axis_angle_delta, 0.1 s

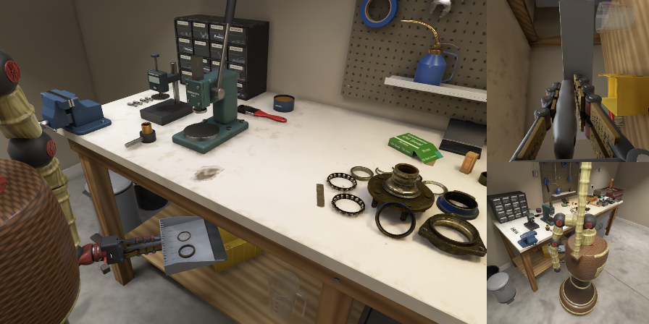R 460 -10 536, 78 -62 -2, -2 0 -100, 21. Camera -40 -754 1380, 70 50 -51, 59 -81 1

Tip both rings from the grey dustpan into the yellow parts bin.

position: 1.7 5.0 -1.3; rotation: 0.01 0.11 0.99 7.0; gripper: 0.0
